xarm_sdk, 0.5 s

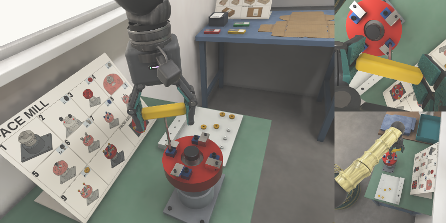R 789 134 262, 1 0 -100, 94 33 1, 82. Base. Camera 658 434 522, 30 -73 -61, -95 -28 -14
arm.set_servo_cartesian([789.2, 133.9, 262.1, 179.5, 0.0, 109.1])
arm.set_gripper_position(626)
base.move(0.0, 0.0, 0.0)

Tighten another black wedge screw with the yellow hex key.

arm.set_servo_cartesian([789.5, 134.2, 262.8, 179.8, 0.0, 48.2])
arm.set_gripper_position(551)
